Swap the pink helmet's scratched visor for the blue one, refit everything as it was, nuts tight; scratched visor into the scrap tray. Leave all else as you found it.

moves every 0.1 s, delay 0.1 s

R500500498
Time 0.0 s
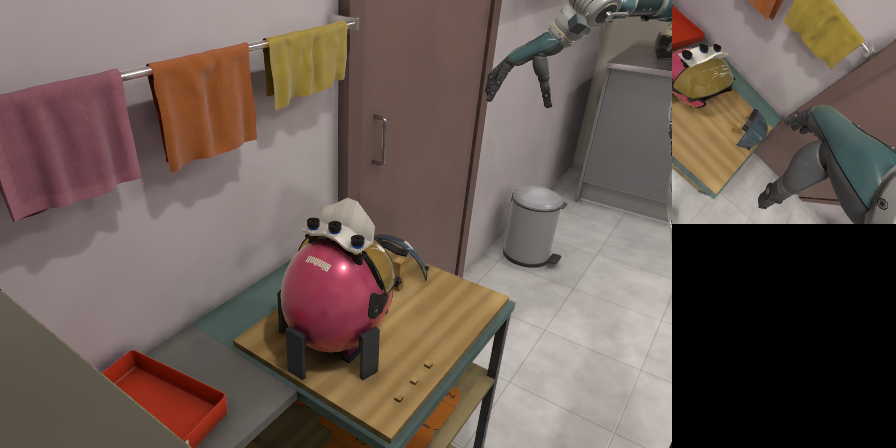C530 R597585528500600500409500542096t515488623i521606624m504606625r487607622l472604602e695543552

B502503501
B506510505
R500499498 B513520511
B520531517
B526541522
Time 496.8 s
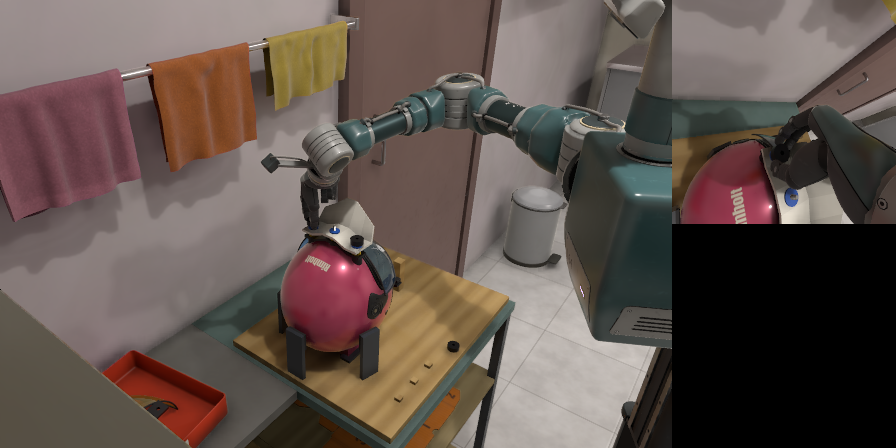C530 R489640497500600500482500598022t515529624i524564625m507566626r490543556l478542551e564581515

R501498498500485500500t500498500i500502500m500502500
R501499498500465501500t500497500i500502500m500502500
R503499499500449501500i500503500m500503499
R504500499501443500500
R503499499501444501500
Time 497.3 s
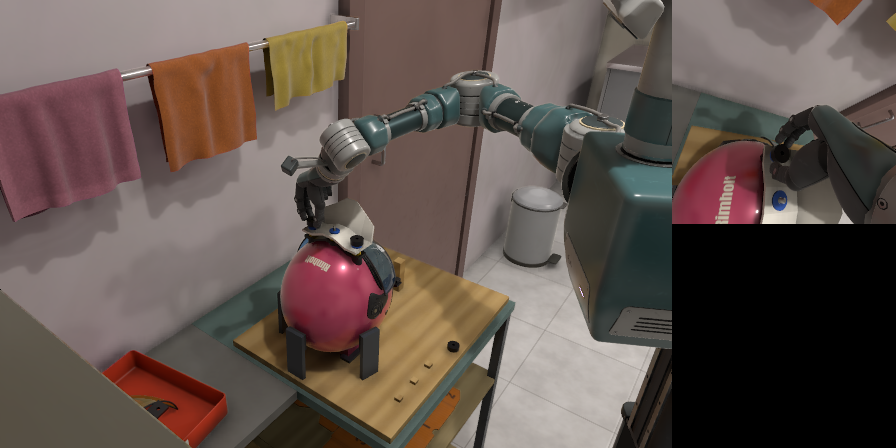C530 R489639496500600500443501582028t515525624i524568625m507569626r490543556l478542551e575581519

R501499499500449501500i500501500m500501500r500498502l500499502
R501499500500453501500t500499500r500499504l501498503
R501500500500456500500r500497504l501498505
R501500500500459501500t500499500i500501500r500499505l500500504
R501499501500461501500l500500503
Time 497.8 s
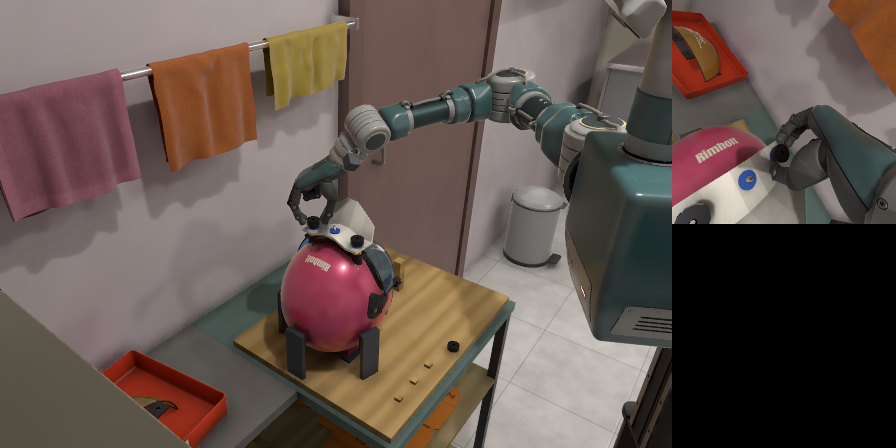C530 R490639497501600500400501507031t515524624i524570625m507571625r490541559l479540554e591581523

R501499501500462501500r500500504
R501499500500461500500r500500502l500500502
R500499499500459500500r500500502
R500499499500454501500r500500502l500500501
R501499499500449501500e464497494
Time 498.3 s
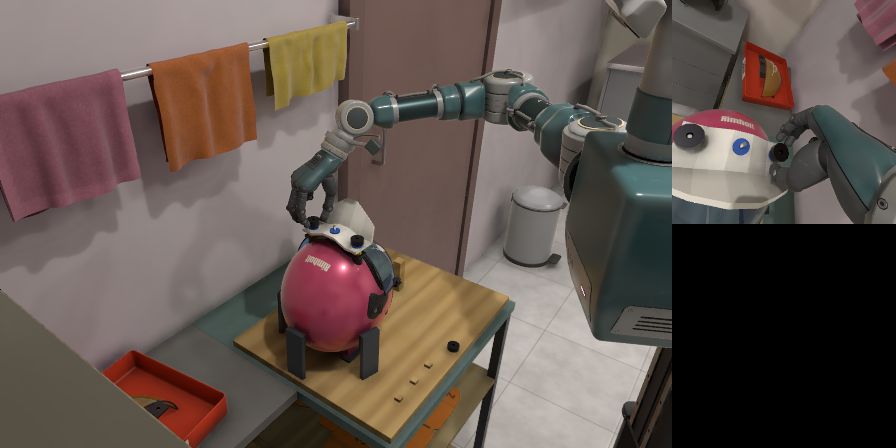C530 R490639498501600500419501442032t515524624i524570625m507571625r490540564l478540558e588582522

R501499499501446500500l501499501
R500497499501444501500
R500499498501442500500
R500500498501441500500e444497475
R500500498501441500500
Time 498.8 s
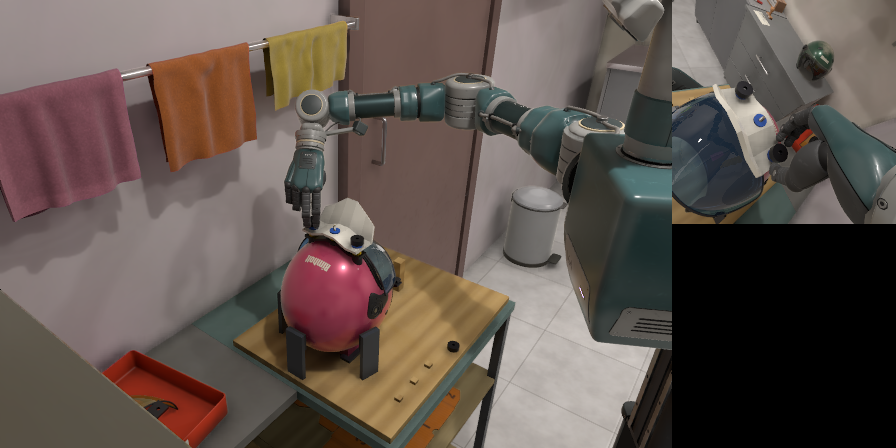C530 R490639498499600500500500400032t515524624i524570625m507571625r491540566l479539560e566583516

R501498499502442500500
R501499499502442499500e460496471
R501500499502444499500
R501499499502462499500
hold
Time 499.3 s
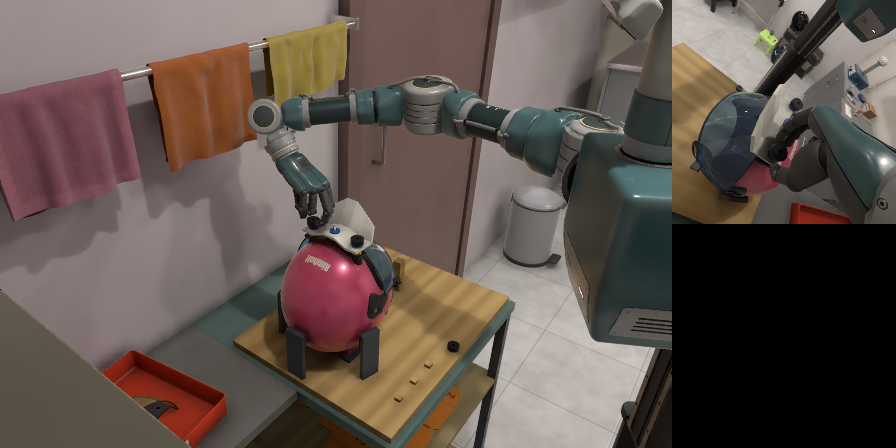C530 R489639498499600499585500447032t515524624i524570625m507571625r491540566l479539560e546580504

R502499500501497500500
Re496497498
hold
hold
R501502498t500501500i500498500m500498500
